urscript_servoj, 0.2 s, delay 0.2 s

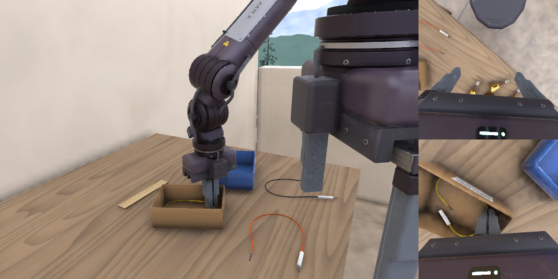R joints -58 129 16 95 -41 16 11, 457 -417 25, 0 0 -100, -89 -45 0, 2. L joints 149 -6 -127 110 -28 42 -150, 371 -59 233, 0 0 -100, 0 100 0, 110. Torso joints 725. Camera 493 125 374, -6 -94 -34, -100 8 -3
servoj([-1.0192, 2.2540, 0.2873, 1.6534, -0.7122, 0.2758, 0.1980]) # right
rq_move(251) # right
servoj([2.5991, -0.1109, -2.2230, 1.9190, -0.4951, 0.7295, -2.6170]) # left
rq_move(0) # left
set_torso([0.725])

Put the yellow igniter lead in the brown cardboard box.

servoj([-1.0256, 2.2515, 0.2879, 1.6509, -0.7049, 0.2708, 0.1981]) # right
rq_move(244) # right
